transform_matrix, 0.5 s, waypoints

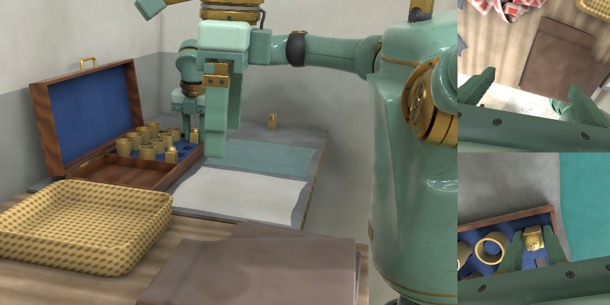R 577 -366 39, -2 -17 -98, -99 10 1, 29. L 396 386 259, 0 0 -100, 0 -100 0, 110. Base. Camera 317 954 411, 12 -95 -29, -99 -14 5
right matrix: -0.101 -0.995 -0.023 0.577 -0.980 0.104 -0.172 -0.366 0.174 0.005 -0.985 0.039; gripper: 0.029
left matrix: 1.000 0.001 0.000 0.396 0.001 -1.000 0.000 0.386 0.000 0.000 -1.000 0.259; gripper: 0.110
base: 0.000 0.000 0.000

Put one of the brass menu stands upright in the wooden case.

right matrix: -0.105 -0.994 -0.023 0.569 -0.979 0.108 -0.172 -0.379 0.174 0.005 -0.985 0.089
